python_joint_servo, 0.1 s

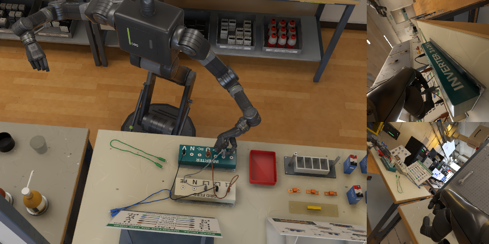R joints -14 67 37 113 118 -71 -43, 357 -353 253, 24 35 -91, 52 74 42, 10, tips 18 29 106, 17 65 108, 6 43 74, -10 40 66, -22 39 60. L joints -21 28 53 98 102 -71 -143, 337 539 85, 90 24 -36, -27 96 -3, 1, tips 18 -35 106, 18 -57 108, 6 -45 62, -10 -43 55, -22 -42 51. Torso joints 368. Base. Camera 1183 707 1716, -48 -21 -85, -42 91 1
right.servo_j([-0.248, 1.170, 0.640, 1.964, 2.062, -1.232, -0.747])
right.gripper.move(0.010)
right.move_thumb(0.018, 0.029, 0.106)
right.move_index(0.017, 0.065, 0.108)
right.move_middle(0.006, 0.043, 0.074)
right.move_ring(-0.010, 0.040, 0.066)
right.move_little(-0.022, 0.039, 0.060)
left.servo_j([-0.359, 0.493, 0.930, 1.716, 1.775, -1.231, -2.498])
left.gripper.move(0.001)
left.move_thumb(0.018, -0.035, 0.106)
left.move_index(0.018, -0.057, 0.108)
left.move_middle(0.006, -0.045, 0.062)
left.move_ring(-0.010, -0.043, 0.055)
left.move_little(-0.022, -0.042, 0.051)
torso.move(0.368)
base.move(0.000, 0.000, 0.000)

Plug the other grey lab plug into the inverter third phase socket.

right.move_thumb(0.017, 0.029, 0.106)
right.move_index(0.018, 0.065, 0.107)
left.servo_j([-0.356, 0.488, 0.926, 1.707, 1.773, -1.231, -2.508])
left.gripper.move(0.000)
left.move_thumb(0.019, -0.043, 0.102)
left.move_index(0.021, -0.049, 0.104)
left.move_ring(-0.011, -0.043, 0.055)
left.move_little(-0.021, -0.041, 0.052)
